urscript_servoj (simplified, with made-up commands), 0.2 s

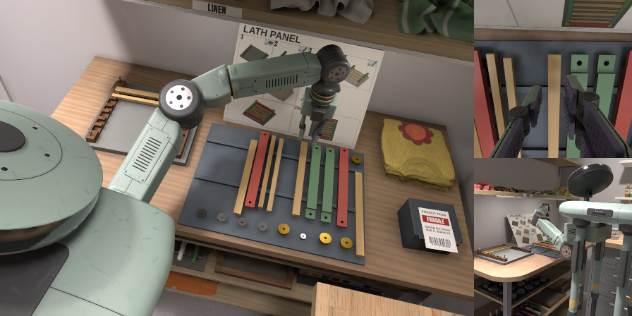R joints 3 115 93 60 67 100 -69, 738 -353 896, 1 0 -100, 9 -100 0, 25. Torso joints 502. Base. Camera -45 -306 1682, 62 12 -77, 28 -96 8
servoj([0.0472, 2.0014, 1.6255, 1.0442, 1.1750, 1.7368, -1.2051])
rq_move(202)
set_torso([0.502])
set_base([0.000, 0.000, 0.0000])

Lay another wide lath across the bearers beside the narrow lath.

servoj([0.0259, 2.0049, 1.6166, 1.1039, 1.1663, 1.7215, -1.2420])
set_base([0.000, 0.000, 0.0003])
